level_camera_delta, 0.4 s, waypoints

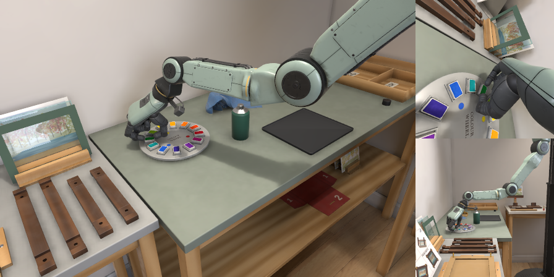R -207 511 835, 1 96 29, -99 4 -10, 13, tips 23 33 129, 23 78 130, 8 52 82, -13 50 72. Base. Camera 530, -2 53 85, 100 5 0

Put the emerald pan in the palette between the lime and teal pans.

R500499500500500500504t500498500i500504500m500500506r500499506 B500500500
